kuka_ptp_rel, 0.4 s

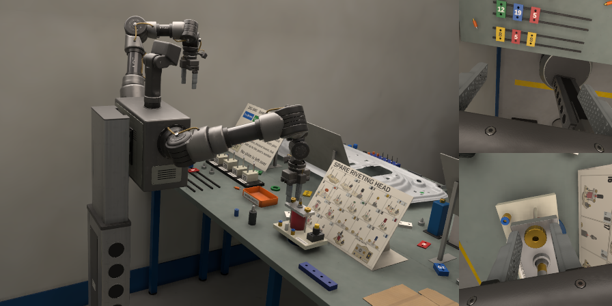R joints 116 33 -127 101 -65 17 -122, 539 -293 147, 0 0 -100, 99 11 0, 35. L joints -7 147 25 102 -84 57 123, 389 419 462, 0 0 -100, 0 -100 0, 110. Torso joints 748. Base. Camera -649 -1840 961, 47 82 -32, 88 -47 7

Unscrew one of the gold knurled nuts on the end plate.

R: PTP_REL {A1 -1.87, A2 1.05, A3 3.59, A4 -0.37, A5 -3.17, A6 -1.11, A7 26.26}
